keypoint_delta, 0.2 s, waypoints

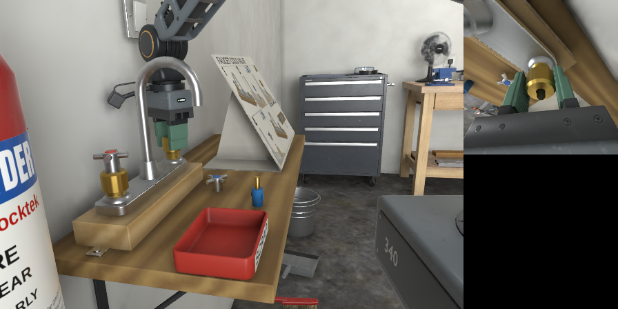R -129 144 657, -1 100 1, -65 -1 76, 37. Base. Camera 240, -1 26 97, 100 4 0

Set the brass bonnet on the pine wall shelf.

R500497500498500508505501490 B500500500
